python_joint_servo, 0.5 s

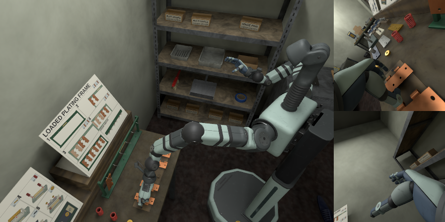R joints 119 69 23 132 -64 12 -35, 479 -176 335, 38 91 17, 83 -41 37, 81, tips 13 -10 103, 18 89 104, 3 90 105, -11 90 102. L joints 127 49 -16 80 47 -11 50, 316 668 32, 3 0 -100, 50 -87 1, 36, tips 13 -7 94, 12 -73 95, 6 -36 62, -9 -34 55. Torso joints 720. Base. Camera -70 869 1103, 50 -47 -73, -68 -73 -1
right.servo_j([2.075, 1.203, 0.406, 2.299, -1.121, 0.206, -0.615])
right.gripper.move(0.081)
right.move_thumb(0.013, -0.010, 0.103)
right.move_index(0.018, 0.089, 0.104)
right.move_middle(0.003, 0.090, 0.105)
right.move_ring(-0.011, 0.090, 0.102)
left.servo_j([2.222, 0.851, -0.275, 1.398, 0.821, -0.193, 0.875])
left.gripper.move(0.036)
left.move_thumb(0.013, -0.007, 0.094)
left.move_index(0.012, -0.073, 0.095)
left.move_middle(0.006, -0.036, 0.062)
left.move_ring(-0.009, -0.034, 0.055)
torso.move(0.720)
base.move(0.000, 0.000, 0.000)

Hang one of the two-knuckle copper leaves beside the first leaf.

left.servo_j([2.137, 0.861, -0.236, 1.350, 0.794, -0.194, 0.887])
left.gripper.move(0.028)
left.move_thumb(0.013, -0.011, 0.091)
left.move_index(0.013, -0.068, 0.092)
